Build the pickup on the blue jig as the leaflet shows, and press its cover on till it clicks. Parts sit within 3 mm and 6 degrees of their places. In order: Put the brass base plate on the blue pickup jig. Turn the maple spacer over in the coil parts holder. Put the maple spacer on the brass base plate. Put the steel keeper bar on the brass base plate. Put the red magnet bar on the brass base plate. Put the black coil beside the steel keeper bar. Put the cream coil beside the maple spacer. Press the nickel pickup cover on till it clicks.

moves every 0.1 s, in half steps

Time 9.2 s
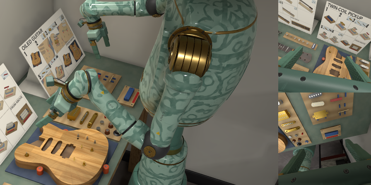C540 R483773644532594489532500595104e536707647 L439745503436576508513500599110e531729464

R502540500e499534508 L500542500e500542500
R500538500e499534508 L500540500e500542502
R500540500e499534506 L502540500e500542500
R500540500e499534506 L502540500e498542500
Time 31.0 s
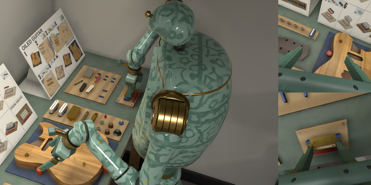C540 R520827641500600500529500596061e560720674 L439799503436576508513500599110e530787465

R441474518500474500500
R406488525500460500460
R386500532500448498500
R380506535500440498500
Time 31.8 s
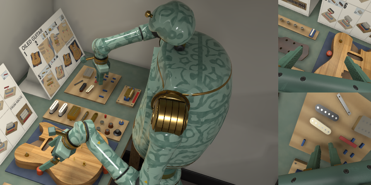C540 R477825654500600499455501589021e544747665 L439799503436576508513500599110e530787465

R390508533502446500500
R405510529504456503500
R428516522504470503500
R453520516504480503500
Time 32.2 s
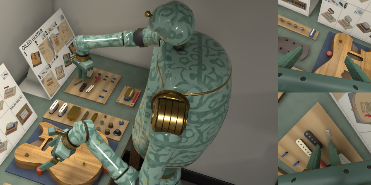C540 R456828659501600499428502569021e525754654 L439799503436576508513500599110e530787465

R477514509
hold
R501502504502500500500
R502500502
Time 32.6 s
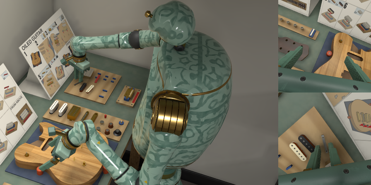C540 R453830660500600500425500566021e522755652 L439799503436576508513500599110e530787465

hold
hold
hold
R502514500502500500496
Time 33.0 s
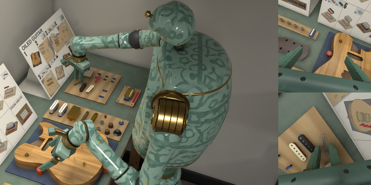C540 R453830660500600500425500566019e522755652 L439799503436576508513500599110e530787465

R500526500
R500520500
hold
hold
hold
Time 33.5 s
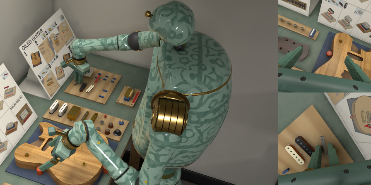C540 R453833660500600501425500566017e521756650 L439799503436576508513500599110e530787465

hold
hold
R500504500
R502506500
R502506498
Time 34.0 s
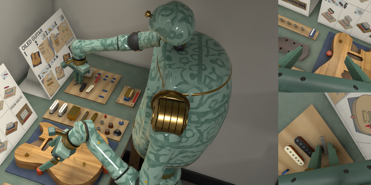C540 R453834660500600501425500566017e521756650 L439799503436576508513500599110e530787465

hold
R500502500
R500500500498500500483
hold
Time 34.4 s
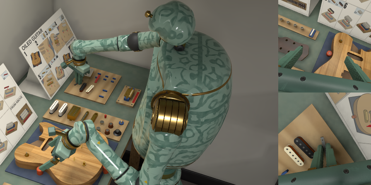C540 R453835660500600500425500566006e521757650 L439799503436576508513500599110e530787465

hold
hold
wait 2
R500482500
R504462499
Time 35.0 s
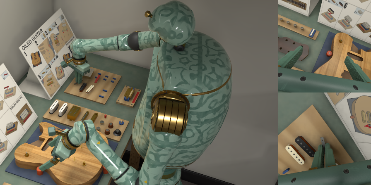C540 R453832660500600500425500566006e521756650 L439799503436576508513500599110e530787465

R527448494500494500500
R555444486500488500500
R582460477500484500500
R606482469498482498500
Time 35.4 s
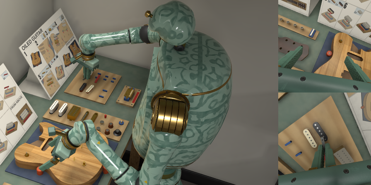C540 R466823657499600501419498559006e534751660 L439799503436576508513500599110e530787465

R616496466496478497500
R618500466498476498500
R618500466498476498500
R616500466498476498500
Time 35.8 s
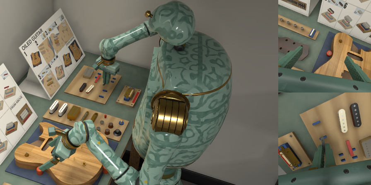C540 R492822650500600501410499544006e552738669 L439799503436576508513500599110e530787465

R610500467498478500500
R601502470498482500500
R586504476498486498500
R567504481498490498500
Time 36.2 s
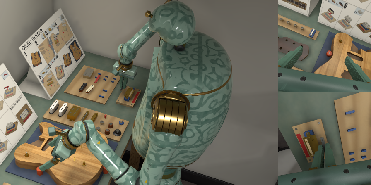C540 R512823644500600500405500532006e559723673 L439799503436576508513500599110e530787465

R544510486498494500500
R523512493500496500500
R510508497
hold
